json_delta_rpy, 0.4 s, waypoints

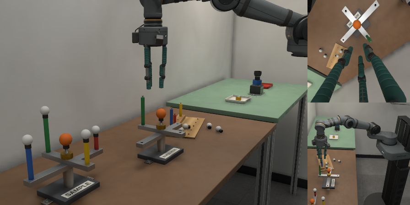R 690 43 1038, 0 1 -100, 27 96 0, 40. Base. Camera 326 1143 1253, 30 -92 -24, -95 -31 0

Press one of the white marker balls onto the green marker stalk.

{"arm": {"position": {"x": -40.9, "y": -70.1, "z": -31.9}, "rotation": {"roll": 0.0, "pitch": 0.3, "yaw": -35.6}}, "base": {"forward": -0.1, "left": 0.0, "turn_left": 0.0}}
